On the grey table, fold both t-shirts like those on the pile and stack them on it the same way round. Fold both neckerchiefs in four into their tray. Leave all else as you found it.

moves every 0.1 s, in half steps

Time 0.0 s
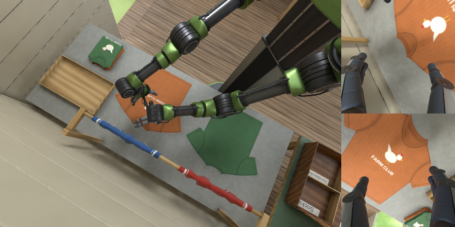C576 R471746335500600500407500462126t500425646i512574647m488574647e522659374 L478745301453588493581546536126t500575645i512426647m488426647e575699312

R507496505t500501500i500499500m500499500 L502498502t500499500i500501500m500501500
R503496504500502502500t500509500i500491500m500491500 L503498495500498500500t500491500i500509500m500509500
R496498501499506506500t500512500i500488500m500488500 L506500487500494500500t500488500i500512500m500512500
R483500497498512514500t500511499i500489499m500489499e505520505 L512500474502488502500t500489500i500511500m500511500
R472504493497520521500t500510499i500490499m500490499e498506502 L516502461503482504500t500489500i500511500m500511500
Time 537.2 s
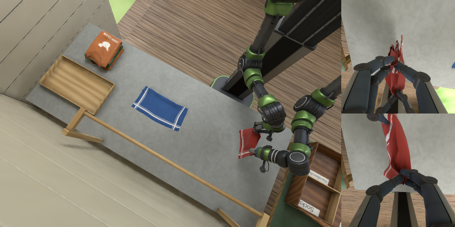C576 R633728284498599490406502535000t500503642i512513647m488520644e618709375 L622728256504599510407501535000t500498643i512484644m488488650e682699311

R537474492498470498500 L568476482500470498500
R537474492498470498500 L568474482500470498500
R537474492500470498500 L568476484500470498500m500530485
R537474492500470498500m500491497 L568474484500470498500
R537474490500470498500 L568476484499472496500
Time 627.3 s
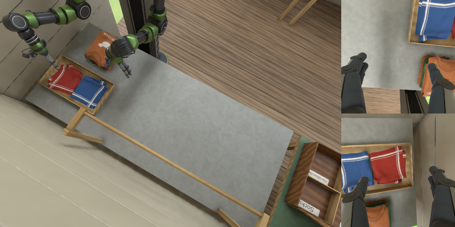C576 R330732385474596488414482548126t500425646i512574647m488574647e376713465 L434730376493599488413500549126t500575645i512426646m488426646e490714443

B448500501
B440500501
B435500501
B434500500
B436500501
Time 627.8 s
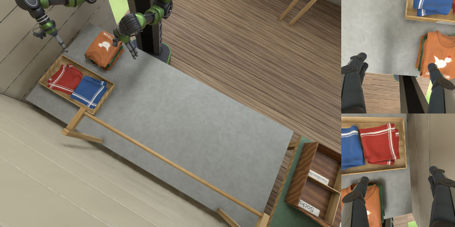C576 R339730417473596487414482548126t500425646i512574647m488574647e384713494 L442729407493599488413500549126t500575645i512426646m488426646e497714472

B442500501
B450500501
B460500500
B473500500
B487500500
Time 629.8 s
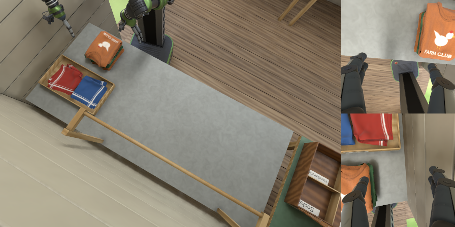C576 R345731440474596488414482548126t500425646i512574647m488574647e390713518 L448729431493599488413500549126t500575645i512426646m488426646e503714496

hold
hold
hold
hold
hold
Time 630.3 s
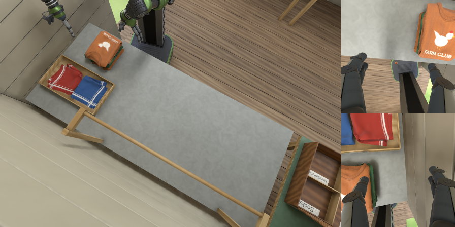C576 R345731440474596488414482548126t500425646i512574647m488574647e390713518 L448729430493599488413500549126t500575645i512426646m488426646e503714496

hold
hold
hold
hold
hold
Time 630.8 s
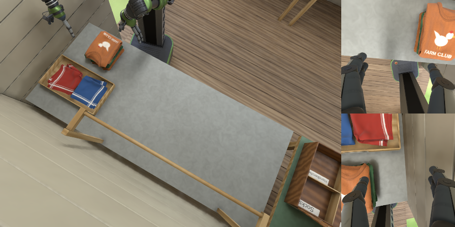C576 R345731440474596488414482548126t500425646i512574647m488574647e390713518 L448729430493599488413500549126t500575645i512426646m488426646e503714496

done
